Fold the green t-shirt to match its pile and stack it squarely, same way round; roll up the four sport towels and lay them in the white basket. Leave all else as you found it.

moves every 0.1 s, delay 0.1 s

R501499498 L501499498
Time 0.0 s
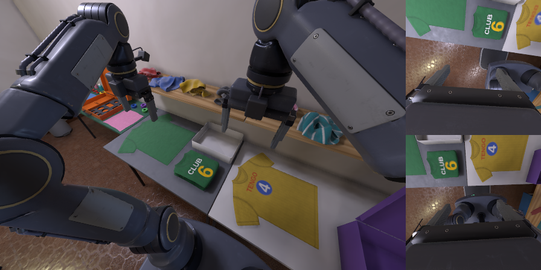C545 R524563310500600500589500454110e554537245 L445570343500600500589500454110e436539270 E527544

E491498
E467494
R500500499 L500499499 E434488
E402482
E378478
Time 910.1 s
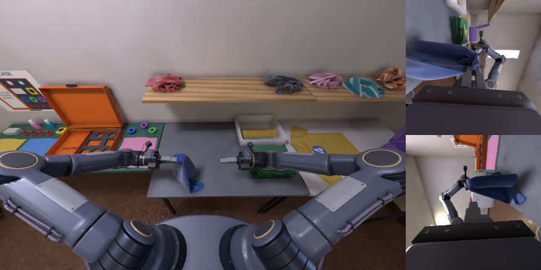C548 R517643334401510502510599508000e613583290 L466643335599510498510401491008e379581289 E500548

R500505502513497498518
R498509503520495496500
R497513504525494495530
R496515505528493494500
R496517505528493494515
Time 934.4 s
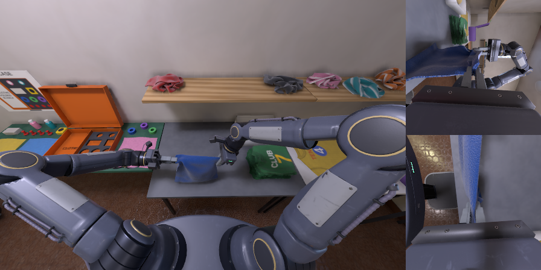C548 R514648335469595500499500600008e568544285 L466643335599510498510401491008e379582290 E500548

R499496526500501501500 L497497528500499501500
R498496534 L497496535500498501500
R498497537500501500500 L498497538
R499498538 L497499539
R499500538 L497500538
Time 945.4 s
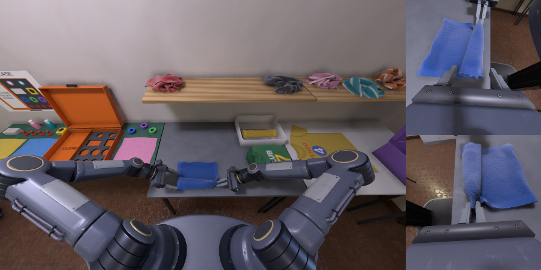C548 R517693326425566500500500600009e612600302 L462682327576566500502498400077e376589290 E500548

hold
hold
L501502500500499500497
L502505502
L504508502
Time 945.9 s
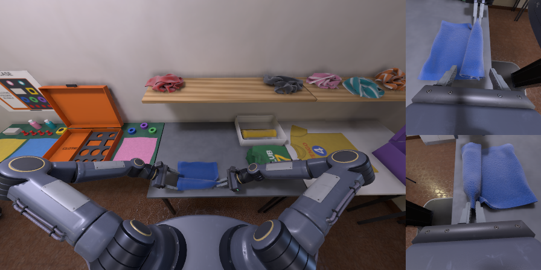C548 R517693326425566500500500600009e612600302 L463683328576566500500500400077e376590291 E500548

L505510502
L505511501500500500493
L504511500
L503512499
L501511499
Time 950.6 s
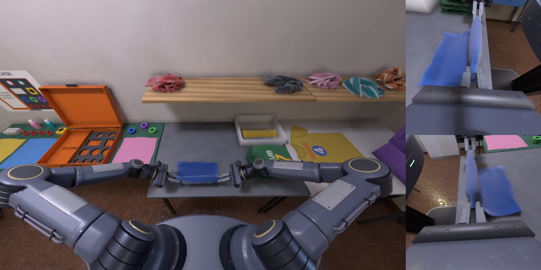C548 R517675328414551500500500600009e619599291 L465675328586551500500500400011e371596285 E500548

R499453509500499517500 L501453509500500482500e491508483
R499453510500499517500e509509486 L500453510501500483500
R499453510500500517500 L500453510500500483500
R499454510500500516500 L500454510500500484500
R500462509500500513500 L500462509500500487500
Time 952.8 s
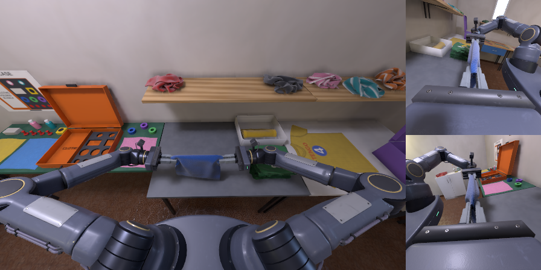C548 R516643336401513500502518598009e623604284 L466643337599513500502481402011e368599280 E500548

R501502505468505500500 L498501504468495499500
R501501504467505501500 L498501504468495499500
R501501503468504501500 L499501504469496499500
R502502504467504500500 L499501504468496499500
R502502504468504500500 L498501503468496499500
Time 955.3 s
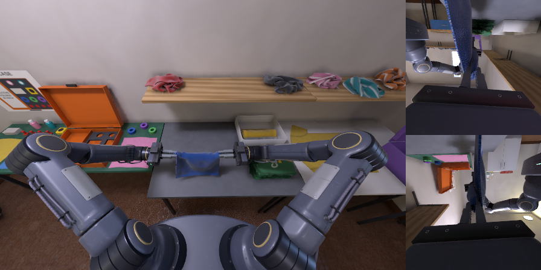C548 R516645345400507500499496400009e601580304 L465645345600506500500504600010e390578302 E500548

R502501499489501499500 L498501500489499501500
L498501499496500501500
R502501499
hold
L499501499
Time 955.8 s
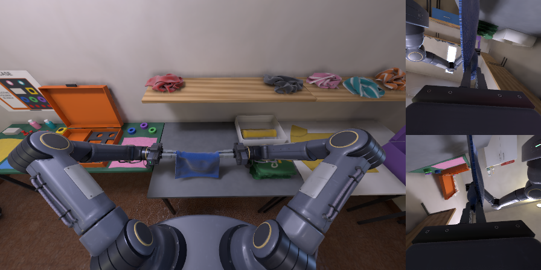C548 R516645345400506501498483401009e600579304 L465645346600506500499517599010e390578302 E500548

hold
hold
hold
hold
hold
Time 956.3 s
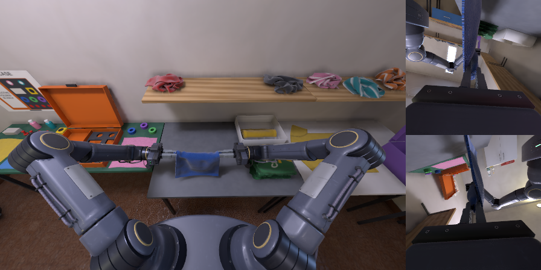C548 R516645345400506501498483401009e600579304 L465645346600506500499517599010e390578302 E500548

hold
hold
hold
hold
hold
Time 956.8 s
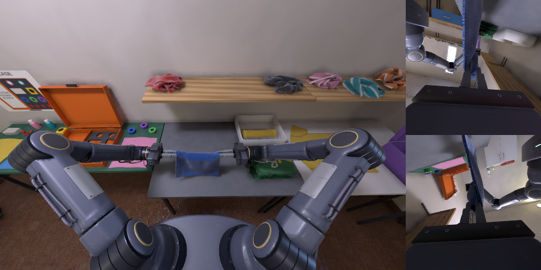C548 R516645345400506501498483401009e600579304 L465645346600506500499517599010e390578302 E500548

hold
hold
hold
hold
hold
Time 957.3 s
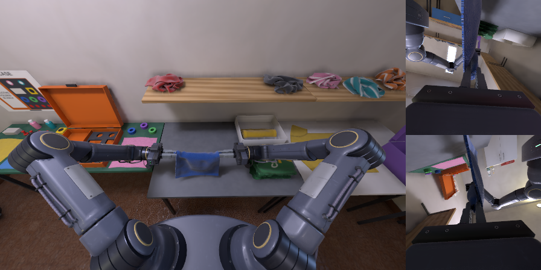C548 R516645345400506501498483401009e600579304 L465645346600506500499517599010e390578302 E500548

hold
hold
hold
hold
hold
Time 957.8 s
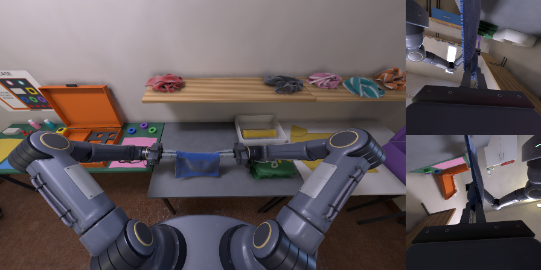C548 R516645345400506501498483401009e600579304 L465645346600506500499517599010e390578302 E500548

hold
hold
hold
R502502501493500499500 L498501501493500501500
R502502503485501499500 L498502503485499501500
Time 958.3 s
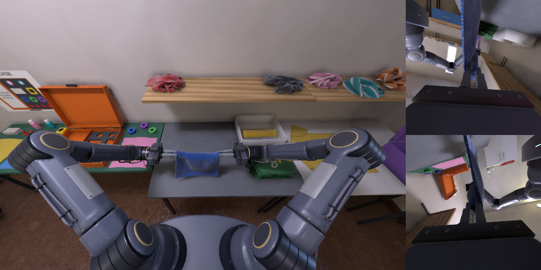C548 R516645346400506500498482402009e600579304 L465645346600506500499518598010e390578302 E500548

R502502505477502499500 L498502505477498501500
R502503507471502499500 L499502507471498500500
R501503508468502499500 L499503508468498501500
R501502508468502499500 L498503508468498501500
R501502507468502498500 L498501507469498500500
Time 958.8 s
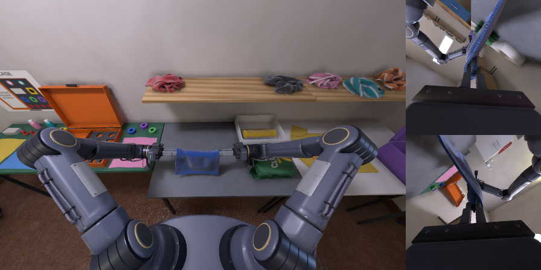C548 R516646349400506501496443418009e596579307 L465646349600507500496557582010e394578306 E500548

R501502508468502499500 L499502507468498500500
R501502508468502499500 L499502508468498501500
R501502508467502499500 L499501509467498501500
R501501508467502499500 L499502508467498501500
R500501508468502499500 L499501508467498500500
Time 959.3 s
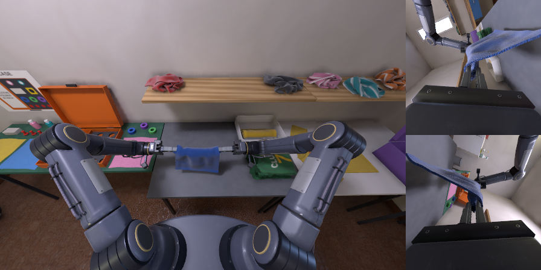C548 R516646354400507500493407463009e591578311 L465646354600507500493592537010e398577310 E500548

R500501509468503499500 L499501509468498500500
R500501509468503500500 L499501509468498500500
R500501508469502500500 L500500508469497500500
R500500508468502500500 L500500508468497500500
R500500509469502500500 L500500508469498500500
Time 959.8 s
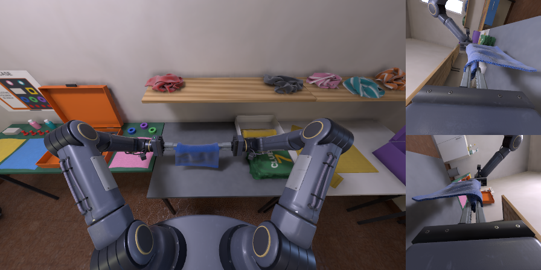C548 R515647359400507500493404527009e585579315 L465647359600507500493596473010e404578314 E500548

R500501509469502499500 L499500509469498500500
R500500507475502499500 L499500507475498500500
R500499504482502500500 L500500504482499500500
R500499501491501500500 L500500502490499500500
R501500500497500500500
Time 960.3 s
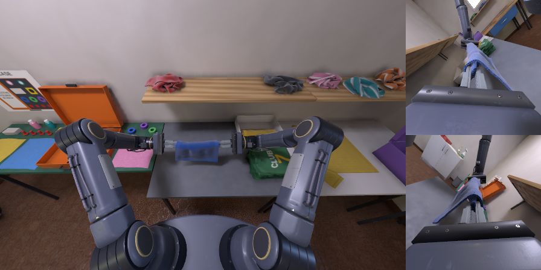C548 R515647363400508500495426567009e582579317 L464647363600508500494574433010e407580317 E500548

L500499499
hold
R500499499
hold
hold
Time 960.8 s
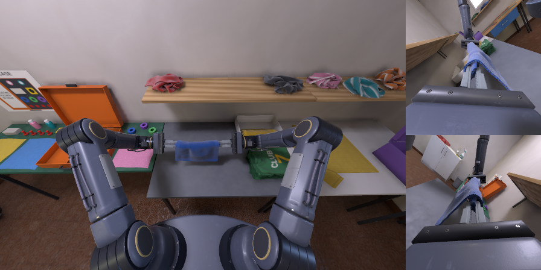C548 R515647363400508500494426567009e582579318 L465647364600508500494574433010e407580317 E500548

hold
hold
hold
hold
hold
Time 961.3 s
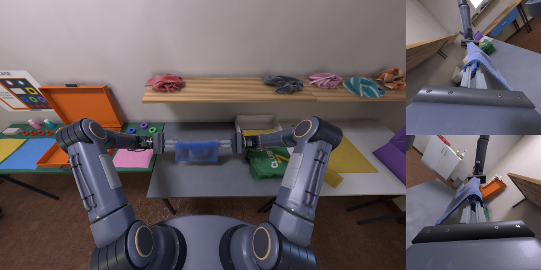C548 R515647363400508500494426567009e582579318 L464647364600508500494574433010e407580317 E500548

hold
hold
R500499499499500500500
hold
hold
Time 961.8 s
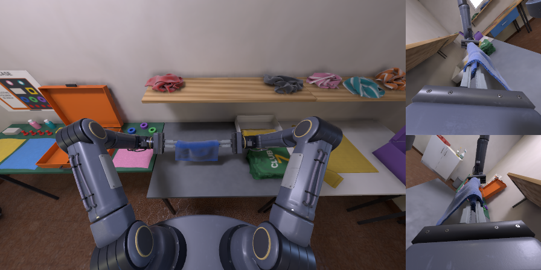C548 R515647363400508500494426567009e582579318 L464647364600508500494574433010e407580317 E500548

hold
hold
hold
hold
hold
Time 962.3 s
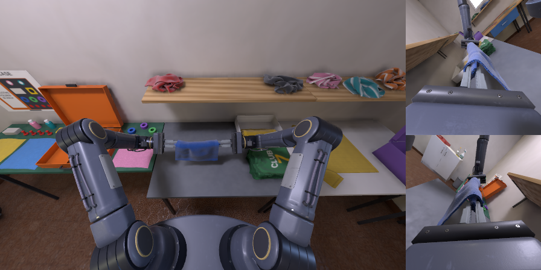C548 R515647363400508500494426567009e582579318 L464647364600508500494574433010e407580317 E500548

hold
R501501498 L500501498499500500500
R500510494497500499500 L501510494497500501500
R499521488494501497500 L501522488494500503500
R499531479492501493500 L501532479492499507500
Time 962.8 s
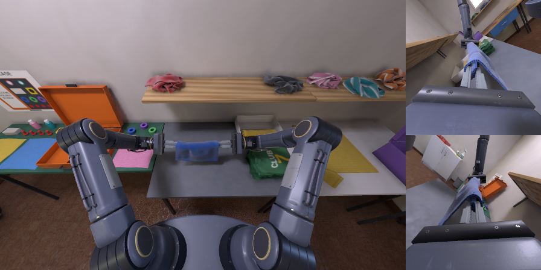C548 R515649363400508500494428569009e582580318 L465649363600508500494573431010e407580317 E500548

R500538470491501490500 L502539471491499510500
R501540464490502488500 L502540464490499513500
R502540461489503486500 L502539461489498514500
R502536462488503484500 L501535462488497515500
R501533463487504484500 L501534463487496516500
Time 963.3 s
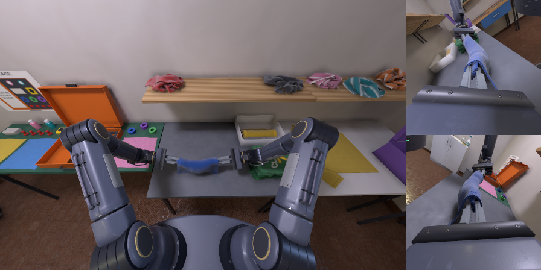C548 R515669347404526501485442580009e581581319 L465669347596527500484558420010e408581318 E500548

R501529466487505484500 L501530466487495516500
R502526469488505485500 L501526469487494515500
R502522475489506486500 L500522474488494515500
R501518480490506486500 L500518480490494514500
R501514486491506487500 L500513486491495512500
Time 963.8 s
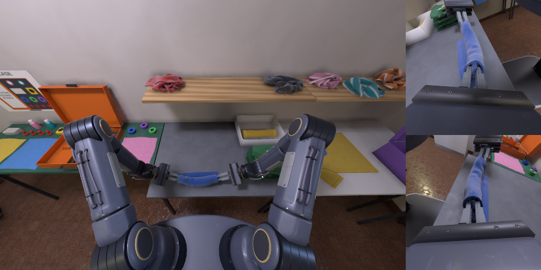C548 R516686329416554501481470593008e575576319 L466686329584555500480530407010e414576319 E500548

R500509491492505490500 L500510491492495510500
R500505495495503495500 L501505495495497506500
L500501498
hold
R500499499500500499500
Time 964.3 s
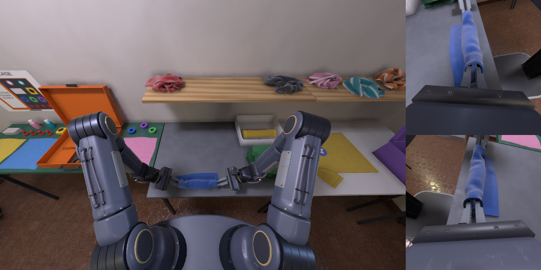C548 R516690326423564500484481597008e572575319 L466690326577564499483520404010e417574319 E500548

hold
hold
L493499499500499500510
L485498499500499500507
L481497499e500497498
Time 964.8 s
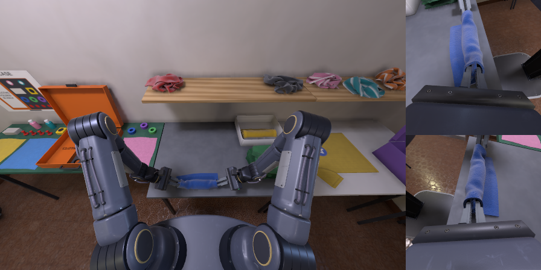C548 R516689326423564500484481597008e572574319 L464690326577564500483520403010e416574318 E500548

L482496500500500501511e505496500
R502500500 L482494500e506495499
L483491500500500500513e507494499
L486489499e509493499
L489488499e511492499
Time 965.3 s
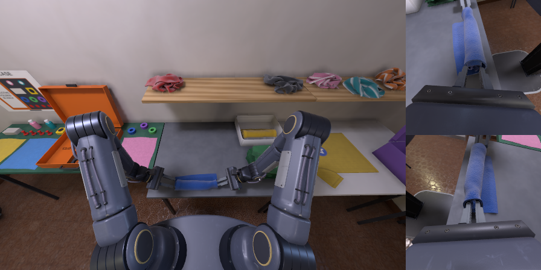C548 R516690326423564500484481597008e572574319 L454686326577564500484520403033e419571317 E500548

L494491499e508495499
hold
hold
L500500499
L500500499501501500503
L499499499506506500500
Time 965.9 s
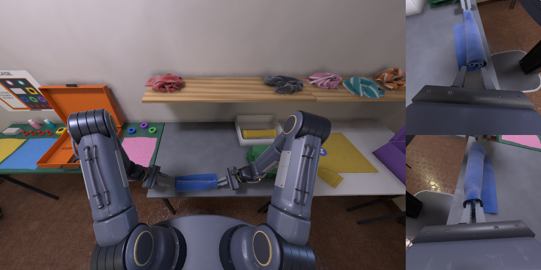C548 R516689326423564500484481597008e572574319 L452684326577564500483520403033e421570317 E500548

L499497499513511500507
L499496499521517500500
L499495499527521499504
L498495499530524499500
L499496499530524499505
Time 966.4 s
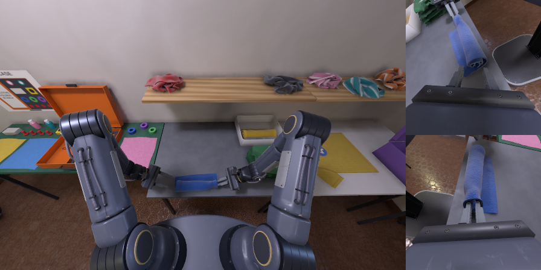C548 R516689326423564500484481597008e572574319 L451682326577563500459551424044e416568314 E500548

L500497499530524500500
L500497499530523500505
L500497499530524499500
L500498499529524499505
L500498499530523499500
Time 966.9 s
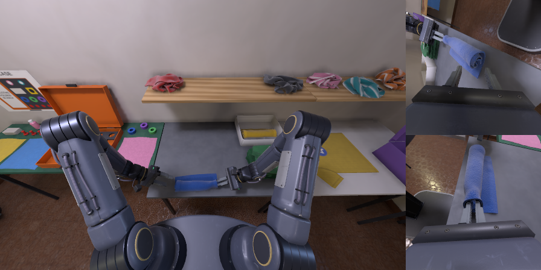C548 R516689326423564500484481597008e572574319 L451681326578562500439577479054e411568311 E500548

L501499499531523499505
L502499499531523498500
L503500499531522498506
L504500500531521498500
L505500499531522498505
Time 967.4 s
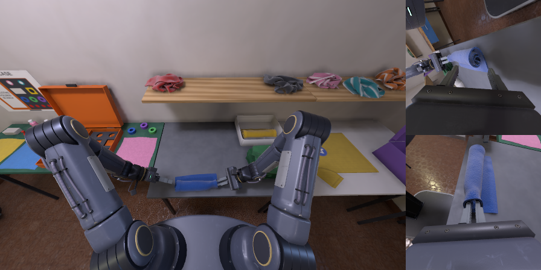C548 R516689326423564500484481597008e572574319 L452681326581559501450567555070e402570307 E500548

L506501499532522498500
L506501499532522498506
L507502499531522498500
L507502499530521498503
L506502499525517498500
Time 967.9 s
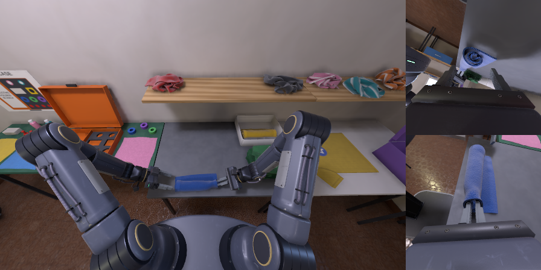C548 R516689326423564500484481597008e572574319 L455682326584555501485522596084e395575305 E500548

L505501499518513499500
L503500499510507499500
hold
L500500499
hold
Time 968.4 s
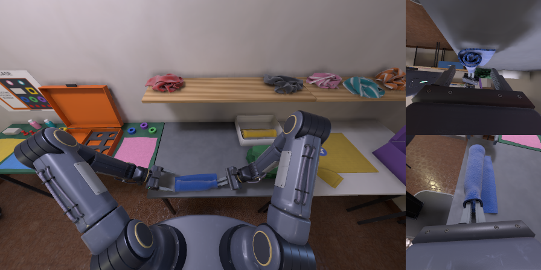C548 R516689326423564500484481597008e572574319 L457682326585553500500500600084e393577305 E500548

L501500499
L503501498
L506504496500500500497
L510507495
L511510495499500501496
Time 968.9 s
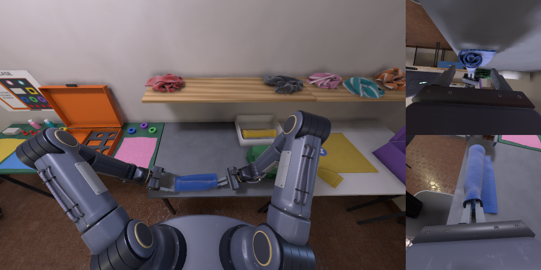C548 R516689326423564500484481597008e572574319 L459684325585553500500500600084e393579306 E500548

L511512496
L510513497500500500500
L507511497
L505508498
L503504499
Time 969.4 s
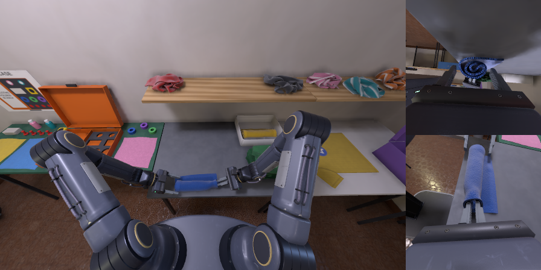C548 R516689326423564500484481597008e572574319 L463690323585553499500501600080e392586309 E500548

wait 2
L500500499
L500500499500500500486
hold
L500499500501499500473
L500498500
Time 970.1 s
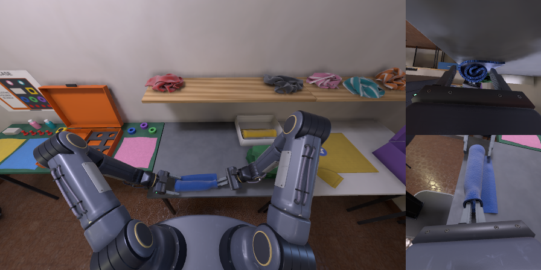C548 R516689326423564500484481597008e572574319 L464691324585553500500501600080e392586310 E500548

L500497500500500500461
hold
L500497500500500500490
L500497500501500500490
L500497500501500500490
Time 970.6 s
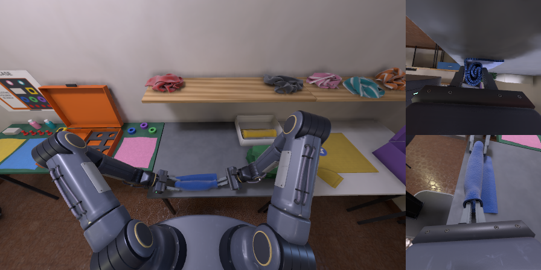C548 R516689326423564500484481597008e572574319 L464690324585553500500500600040e392585309 E500548

L500497499500500500490
L501497499500500500490
L501498499500500500490
L500499500500500500490
L500500499500500500497
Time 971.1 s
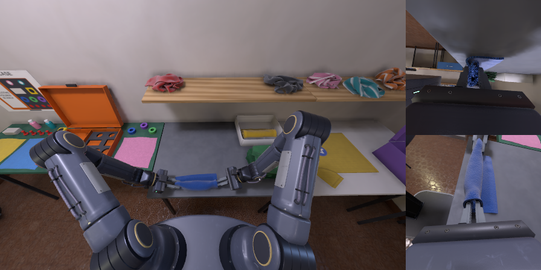C548 R516689326423564500484481597008e572574319 L464689324585553500500500600021e392584309 E500548

hold
hold
L500499500
hold
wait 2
R508499499500500501510
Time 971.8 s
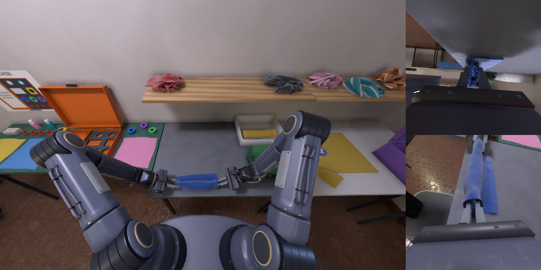C548 R516689326423564500484481597008e572574319 L464689324585553500500500600020e392584309 E500548

R515498499500500501507
R519497499500500500500e502496497 L501499499
R520496499500500499512e496494498
R517493499500500500500e493493498 L499499499500500500497
R516492499500500500518e491493498
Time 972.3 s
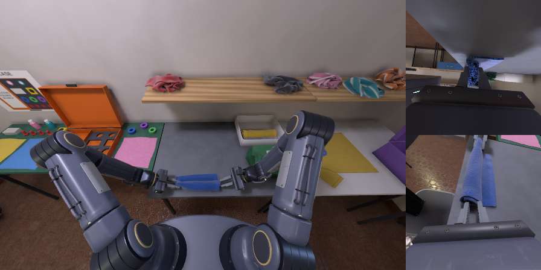C548 R523689326423564500484480597015e573573318 L464689324585553500500500600020e392584309 E500548

R514490499e487491498
R512488500e484491499
R507491500e488494500
Re496499500
hold
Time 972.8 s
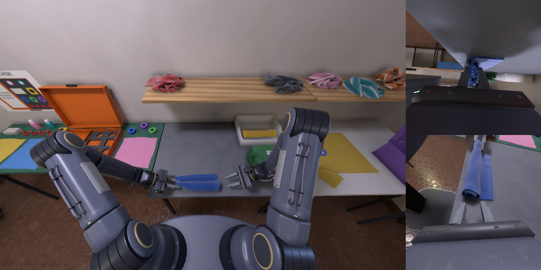C548 R530684326423564500484480597033e566569317 L464689324585553500500500600019e392585309 E500548

hold
hold
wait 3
R500501499
hold
R501500499
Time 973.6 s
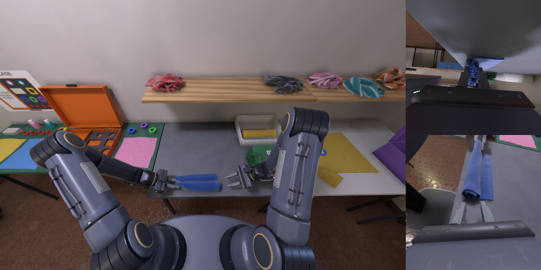C548 R530684326423564500484481597033e567569317 L464689324585553500500500600019e392584309 E500548

hold
hold
R500498499506495500503
R500497499514489501507
R501496499521483501500
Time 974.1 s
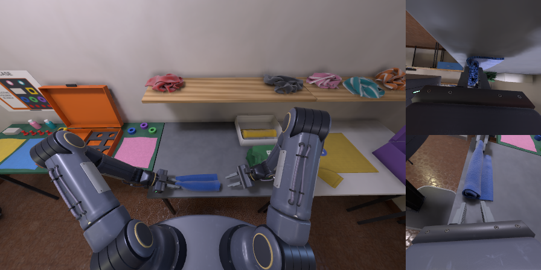C548 R530683326423564500478474594033e567569317 L464689324585553500500500600019e392584309 E500548

R501495499527479501511
R500494499530477501500
R500495499530476501505
R500496500529476501500
R500497500530476501504
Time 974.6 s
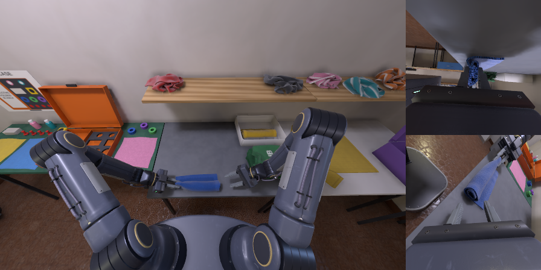C548 R530681326422563500445431548049e574567313 L464689324585553500500500600019e392584309 E500548

R501497499530476501500
R501498499530476501505
R500498499530477501500
R499499499531477502506
R498500499531477502500
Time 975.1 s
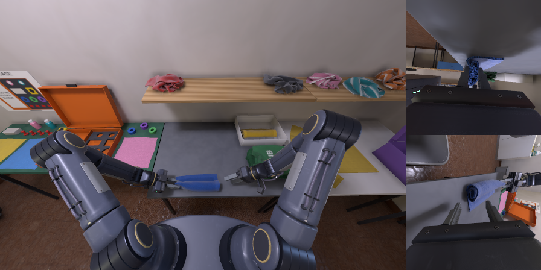C548 R530680326421561501440423478064e580568310 L464689324585553500500500600019e392584309 E500548

R497500499531478502506
R495500499531478502500
R494500499531478502505
R493501499532477502500
R493502499531478502506
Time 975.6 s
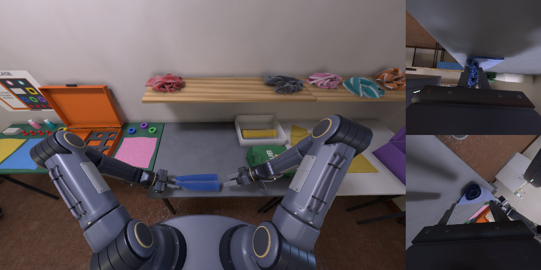C548 R527681326418558502462448423075e586570309 L464689324585553500500500600019e392584309 E500548

R493502498531479502500
R493502498530479502500
R493502498524482502500
R495502499518487501500
R498501499510494501500
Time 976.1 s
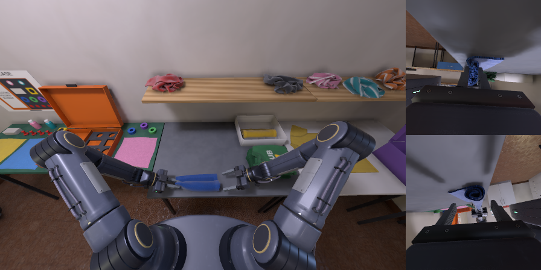C548 R524682325416555500496495400081e593576308 L464689324585553500500500600019e392584309 E500548

R499500499503498501503
hold
hold
hold
hold
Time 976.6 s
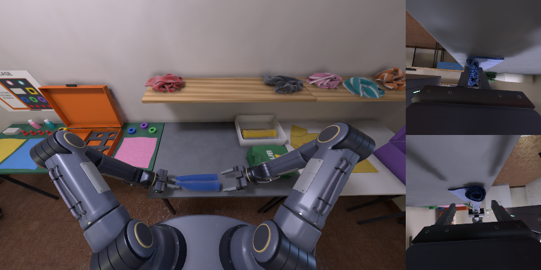C548 R523682326416554500500500400084e594577308 L464689324585553500500500600019e392584309 E500548

hold
R496501498500500499497
R492503496500500499491
R488507495
R486510496500500500490
R486512497
